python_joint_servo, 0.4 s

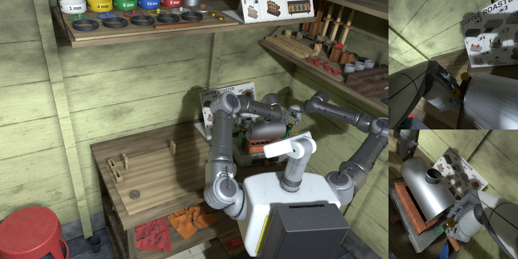R joints 91 76 -85 99 99 -48 9, 718 -314 232, 0 0 -100, 83 56 0, 21, tips 15 29 134, 26 66 136, 7 66 136, -11 43 71. L joints 117 19 -103 81 97 -94 138, 685 -35 231, 0 0 -100, -49 -87 0, 22, tips 15 -30 134, 26 -67 136, 7 -68 136, -11 -43 71. Torso joints 649. Base. Camera -679 480 1202, 81 -14 -58, -12 -99 7
right.servo_j([1.588, 1.324, -1.481, 1.729, 1.722, -0.832, 0.159])
right.gripper.move(0.021)
right.move_thumb(0.015, 0.029, 0.134)
right.move_index(0.026, 0.066, 0.136)
right.move_middle(0.007, 0.066, 0.136)
right.move_ring(-0.011, 0.043, 0.071)
left.servo_j([2.043, 0.337, -1.796, 1.413, 1.698, -1.640, 2.409])
left.gripper.move(0.022)
left.move_thumb(0.015, -0.030, 0.134)
left.move_index(0.026, -0.067, 0.136)
left.move_middle(0.007, -0.068, 0.136)
left.move_ring(-0.011, -0.043, 0.071)
torso.move(0.649)
base.move(0.000, 0.000, 0.000)

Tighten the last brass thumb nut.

right.servo_j([1.590, 1.325, -1.486, 1.735, 1.709, -0.831, 0.183])
right.gripper.move(0.004)
right.move_thumb(0.017, 0.048, 0.130)
right.move_index(0.025, 0.059, 0.133)
right.move_middle(0.006, 0.060, 0.132)
right.move_ring(-0.011, 0.043, 0.068)
left.servo_j([2.043, 0.342, -1.796, 1.421, 1.692, -1.634, 2.401])
left.gripper.move(0.004)
left.move_thumb(0.016, -0.040, 0.132)
left.move_index(0.025, -0.064, 0.135)
left.move_middle(0.007, -0.063, 0.134)
left.move_ring(-0.011, -0.043, 0.068)
